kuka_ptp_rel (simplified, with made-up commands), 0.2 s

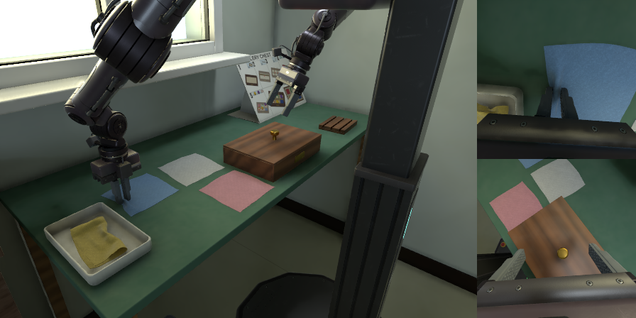R joints 11 80 -69 130 -16 -26 48, 274 -181 184, 27 38 -88, 82 -57 0, 110. L joints 31 31 -49 51 -55 -36 77, 471 287 13, 0 1 -100, -5 -100 -1, 13. Torso joints 890. Base. Camera -196 668 482, 53 -72 -45, -81 -59 0

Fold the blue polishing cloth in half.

L: PTP_REL {A1 -0.27, A2 0.27, A3 0.06, A4 0.46, A5 0.28, A6 0.24, A7 -0.03}
L: GRIP(6.4)
